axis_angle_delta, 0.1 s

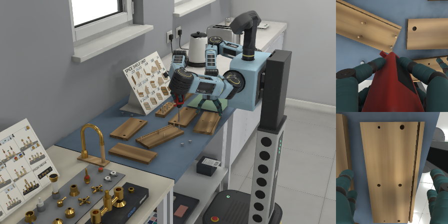R 253 -10 887, 0 0 -100, -99 -14 0, 112, tips 19 -66 131, 19 66 131, -19 66 131, -19 -66 131. L 356 184 1031, 0 -1 -100, 1 -100 1, 16, tips 20 16 129, 19 -16 130, -19 -18 130, -19 19 130. Base. Camera -466 1940 1869, 41 -81 -43, -89 -45 0

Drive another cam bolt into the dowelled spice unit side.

right position: -0.1 0.0 0.0; thumb: 0.0 0.0 0.0; index: 0.0 0.0 0.0; middle: 0.0 -0.1 0.0; ring: 0.0 0.0 0.0
left position: 2.2 -2.0 1.8; rotation: -0.01 0.01 1.00 4.0; gripper: 0.1; thumb: -0.1 -2.4 -1.3; index: 0.0 3.8 -2.6; middle: 0.0 4.0 -2.6; ring: 0.0 -4.1 -2.6
base: 0.0 0.0 0.0
